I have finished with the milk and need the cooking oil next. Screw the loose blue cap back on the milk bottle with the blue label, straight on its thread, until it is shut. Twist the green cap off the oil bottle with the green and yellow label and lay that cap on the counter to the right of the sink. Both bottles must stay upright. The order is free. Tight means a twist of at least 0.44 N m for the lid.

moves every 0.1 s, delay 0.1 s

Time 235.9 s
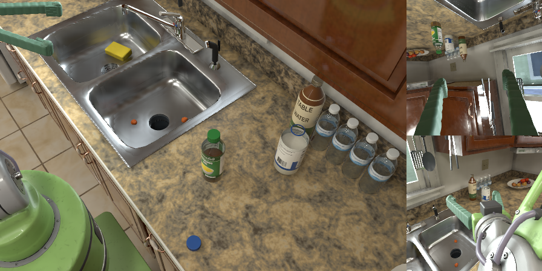C554 R399663451597523507493501600140e357579385

hold
R500502500
R500507500e500507500
R500514500e500514500
R500519500e500519500
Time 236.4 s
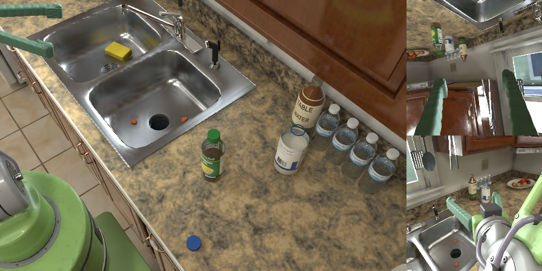C554 R399667451597523507493501600140e356582385

R500524500e499522502
R500524500e499522502
R500521500e500520501
R500519500e500519500
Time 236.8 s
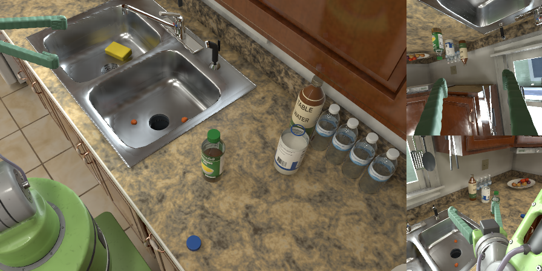C554 R399677451597523507493501600140e356592386

R500520500e500519500
R500518500e501519499
R500519500e501520499
R500521500e500521500
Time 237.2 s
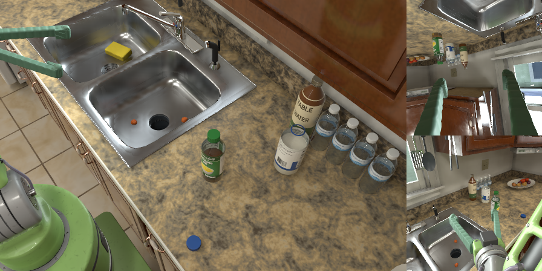C554 R399686451597523507493500600140e356600386

R500522500e500521501
R500520500e500520500
R500519500e500519499
R500517500e501519499
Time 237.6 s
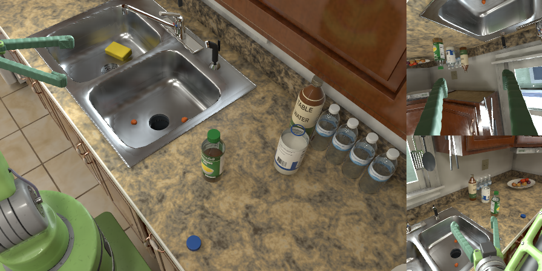C554 R399695451597523507493501600140e356609386

R500513500e502517497
R500507500e502510497
hold
hold
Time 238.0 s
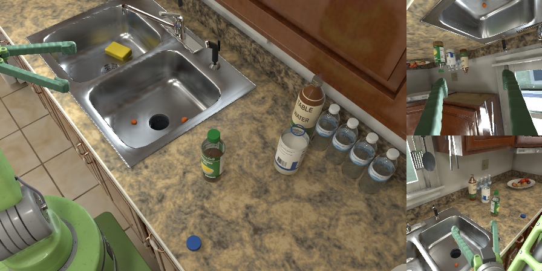C554 R399698451597523507493501600140e357614385

hold
hold
R502501499500501501480
R509500494502505503500
R519499488504509507500
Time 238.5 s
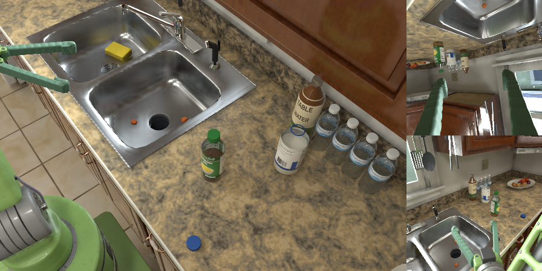C554 R401698450597525504496499600140e358613385

R530499482506515511500
R537498476508520514500
R541498474510522515500
R542498473512523515500
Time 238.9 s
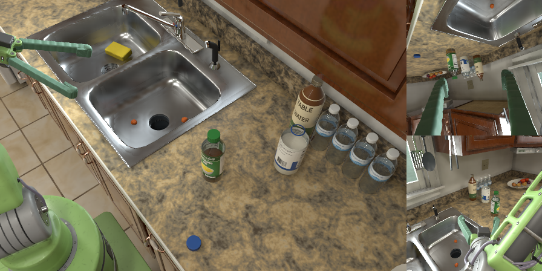C554 R413698442590541486520490598128e372606380

R542498473514524514500
R541498474514524513500
R540498474514523512500
R540497474515523510500
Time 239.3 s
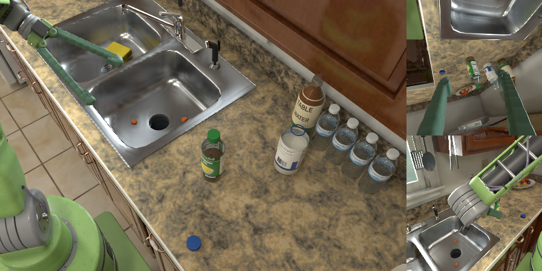C554 R432697430570564468556479580120e388599370

R540497475516524508500
R540498476517524507500
R540498476517523506500
R539497475517523505500
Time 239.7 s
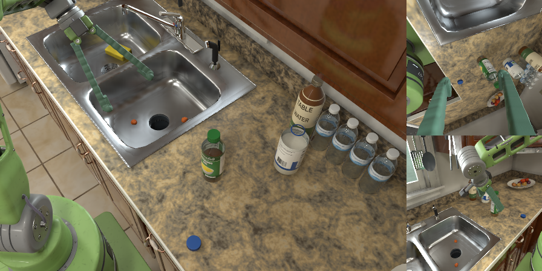C554 R452696417545582465586472543120e398594357

R539497476517524504500
R539497477517524503500
R539497478517523502500
R539497478517523501500
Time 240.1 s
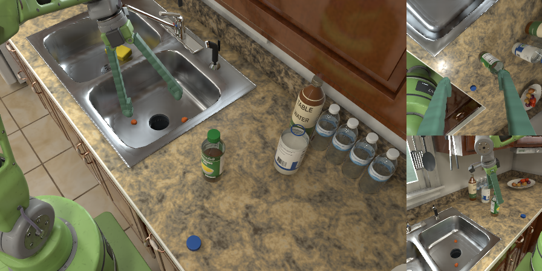C554 R467695408529592473596471506120e402591346

R539497477517524499500
R539497478517524498500
R538497478517524498500
R538497478517524497500
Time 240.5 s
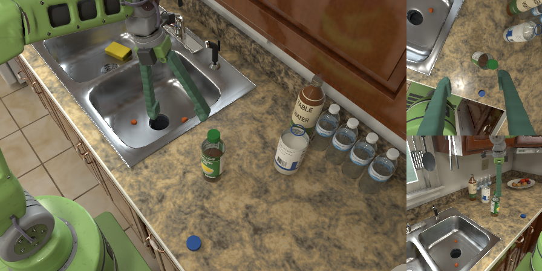C554 R484693398522597490590476464120e402590337

R539497478516525496500
R539497478516525495500
R542500480516524494500
R545504482515524493500
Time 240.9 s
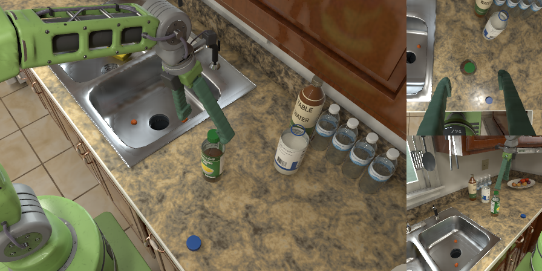C554 R502692388525597507568487428120e401590333

R548512488513522493500
R549521495511519494500
R545529504508512495500
R540534512504506496500
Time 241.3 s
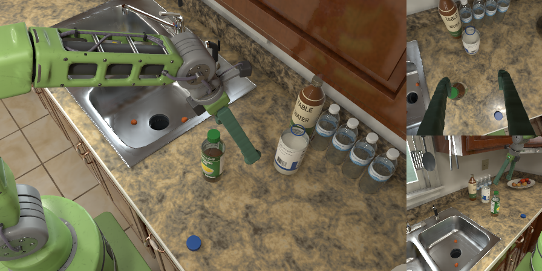C554 R525700384537592516541500409120e411591336

R535537517
R533539520
R529537519500499499500
R525532517
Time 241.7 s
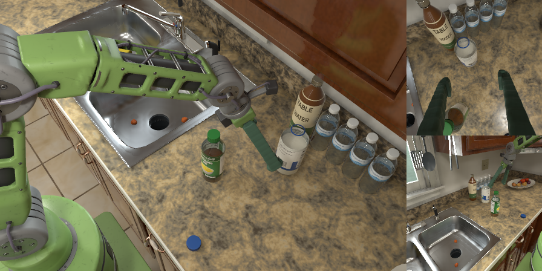C554 R538714390538591516538500408120e429597343

R518524514
R511517510
R505509506
hold
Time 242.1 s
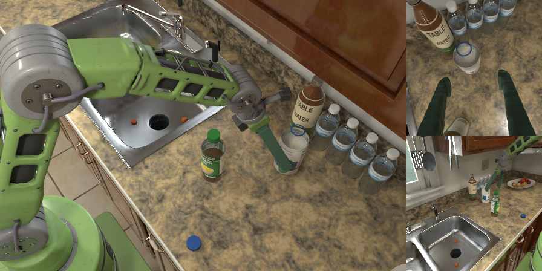C554 R546724394538591516539500408120e437601347

R499501501500499499500
hold
hold
R505509506
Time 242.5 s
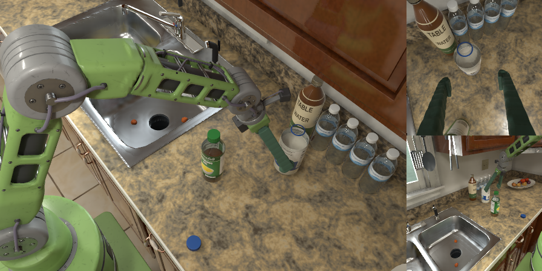C554 R546724394539591517540500408120e437601347

R511518512500499500490
R518525516
R523525517501499500500
R527521516
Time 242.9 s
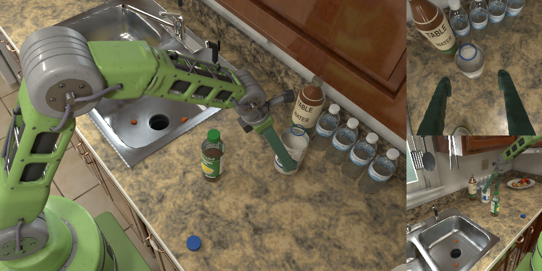C554 R551732400538591517541500409120e447608353

R529518514
R523513510
R516508507
R509503504
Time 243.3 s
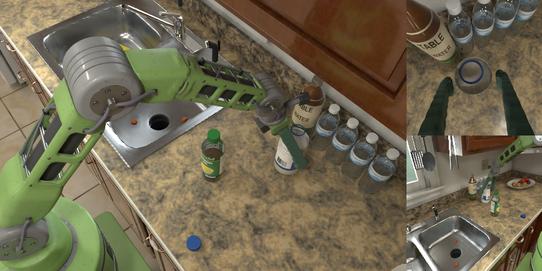C554 R563739405538591517541500409110e456616357

R503501501500500499500
R500500500
R500500500500500499460
R500500500500500500460
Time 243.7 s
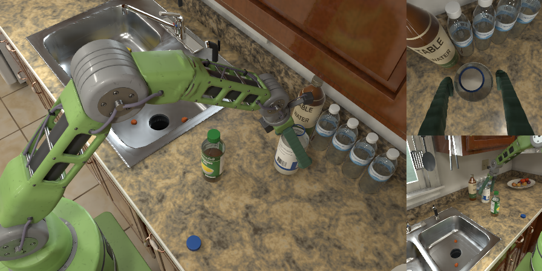C554 R564740406539591517541500409110e456616357

R500500500500500500460
R500500500
R500500500500500500460
R500500500500500500460
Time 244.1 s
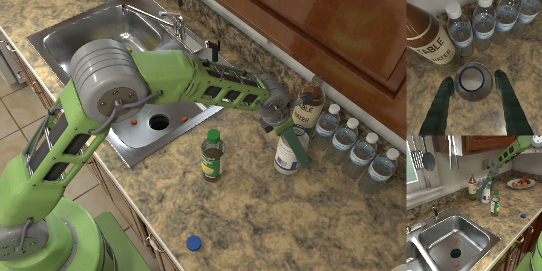C554 R564740406539591517541500409097e456616357

R500500500500500500460
R500500500500500500490
R500500500500500500490
R499500500500500500490
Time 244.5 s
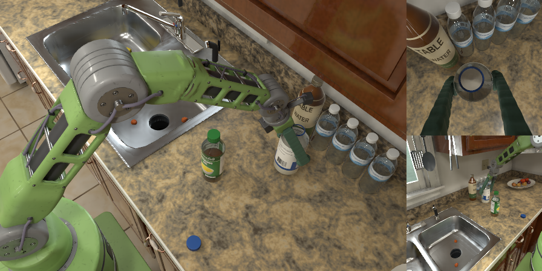C554 R564740406539591517541500409088e456616357

hold
hold
hold
hold
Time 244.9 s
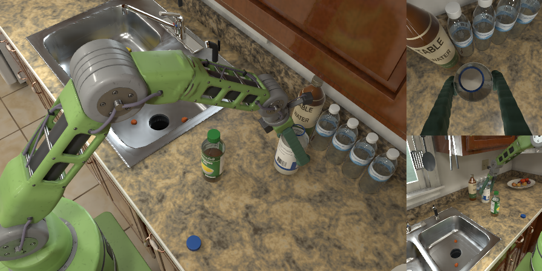C554 R564740406539591517541500409088e456616357

hold
R498492498
R495484495
R489482486500501499500
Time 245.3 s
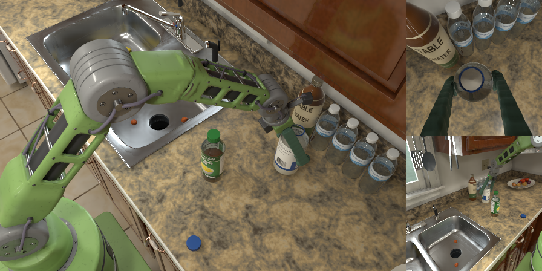C554 R563738405538591517541500409088e454614356

R479487476500503500500
R474493470500504500500
R471496467500504501500
R470499465500504501500
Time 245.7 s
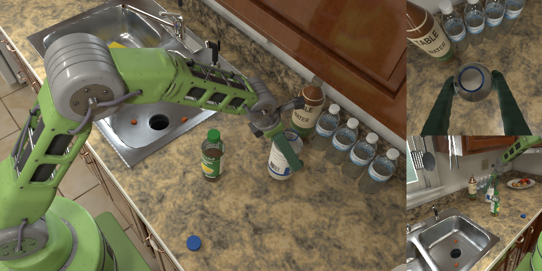C554 R552734393540590516536500407088e445606349

R470498465499504501500
R470498465499504501500
R470498466499504501500
R471498466499504501500
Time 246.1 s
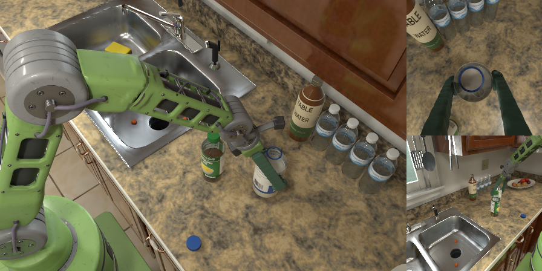C554 R541735379541590514532500405088e434599342

R471498467499504502500
R476499472499503502500
R482501478500503501500
R489505487
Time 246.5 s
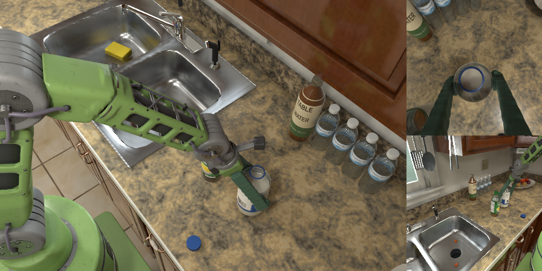C554 R529735366541590512527500404088e425595337

R494508493
R497510497
R499510499499500500522
R499506499
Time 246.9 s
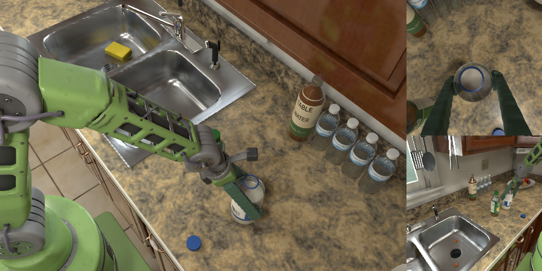C554 R527739363541591511525500403088e427596337

hold
hold
R499501500
hold
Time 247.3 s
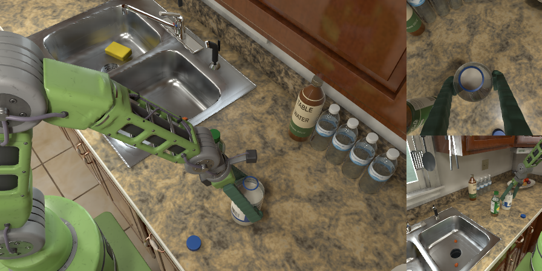C554 R527740363541591511526500403099e428596337

hold
hold
hold
hold
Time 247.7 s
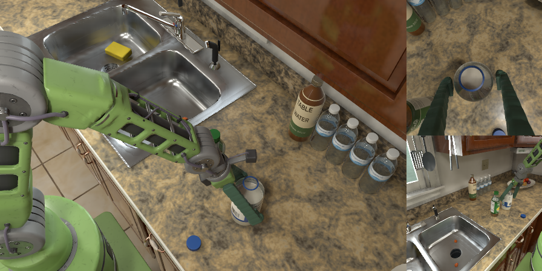C554 R527740363541591511526500403110e428596337

R490501497499500503500
R479501494499500506500
R467501491498500510500
R460503489496499512460
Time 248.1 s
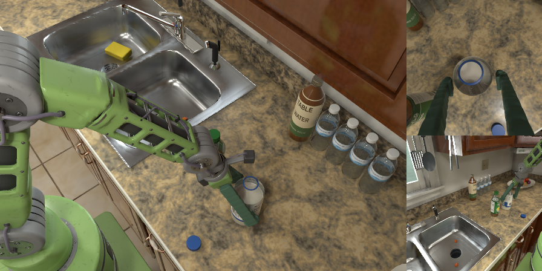C554 R520740361536593510526500403110e424595336

R460505486493489512500
R464506483491478510500
R472507481491470508500
R478507482491465506500
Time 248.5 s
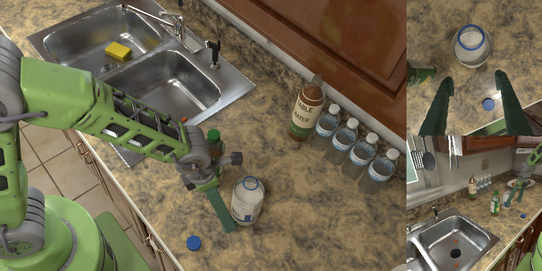C554 R504742355520598505547495412099e421594334

R481507482492463506500
R482507482493463505500
R482507482494463505500
R482506483495463506500
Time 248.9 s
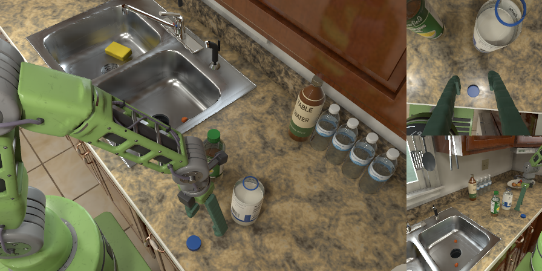C554 R494746346509600503590493458070e421594333

R484506485496467506500
R486505487497472504500
R489504490498479503500
R493502494499486502500
